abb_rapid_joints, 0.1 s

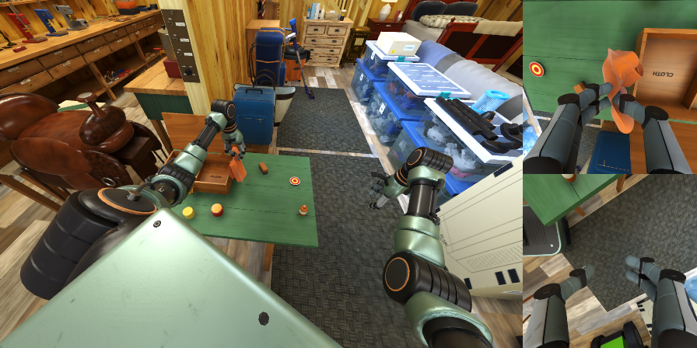R joints 49 -10 55 1 -102 7, 640 -100 189, 3 14 -99, 100 1 4, 44, tips 0 -31 145, 12 30 147, -12 31 147. L joints 30 37 76 41 -106 -68, 532 475 185, 6 -12 -99, -47 87 -14, 0, tips 0 10 144, 12 -4 145, -12 -4 145. Torso joints 749. Base. Camera 106 57 758, 53 36 -77, 57 -82 1
T_ROB_R: MoveAbsJ [49.0,-10.5,55.5,1.2,-102.1,7.1], vmax, fine, tool0;
T_ROB_R: g_MoveTo 44.4;
T_ROB_R: Set_thumb [0.0,-31.1,145.4];
T_ROB_R: Set_index [11.5,30.2,146.6];
T_ROB_R: Set_middle [-11.5,30.6,146.9];
T_ROB_L: MoveAbsJ [29.7,37.2,76.5,40.8,-106.2,-68.2], vmax, fine, tool0;
T_ROB_L: g_MoveTo 0.0;
T_ROB_L: Set_thumb [0.0,9.6,144.2];
T_ROB_L: Set_index [11.5,-3.9,145.3];
T_ROB_L: Set_middle [-11.5,-3.6,145.1];
Set_torso [748.9];
Set_base [0.0,0.0,0.0];

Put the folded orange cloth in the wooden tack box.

T_ROB_R: g_MoveTo 44.1;
T_ROB_R: Set_thumb [0.0,-31.2,145.5];
T_ROB_R: Set_index [11.5,30.1,146.7];
T_ROB_R: Set_middle [-11.5,31.4,146.7];
T_ROB_L: Set_thumb [0.0,-13.2,130.6];
T_ROB_L: Set_index [11.5,13.7,135.9];
T_ROB_L: Set_middle [-11.5,13.0,136.5];
Set_base [0.1,0.0,0.0];
